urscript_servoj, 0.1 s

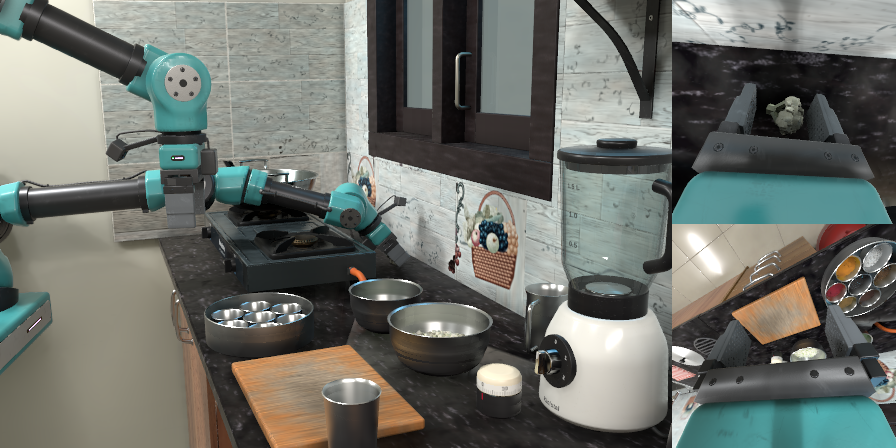R joints -7 19 103 -22 63 19, 562 -307 277, 0 0 -100, 0 100 0, 94. L joints 5 78 28 -31 34 -164, 975 368 26, 64 9 -76, 14 -99 0, 63. Camera 725 -1323 465, 6 98 -20, 100 -6 -2
servoj([-0.1275, 0.3234, 1.8027, -0.3926, 1.0947, 0.3233]) # right
rq_move(0) # right
servoj([0.0932, 1.3618, 0.4878, -0.5485, 0.5865, -2.8692]) # left
rq_move(84) # left

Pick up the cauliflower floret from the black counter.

servoj([0.0927, 1.3604, 0.4916, -0.5505, 0.5854, -2.8671]) # left
rq_move(88) # left
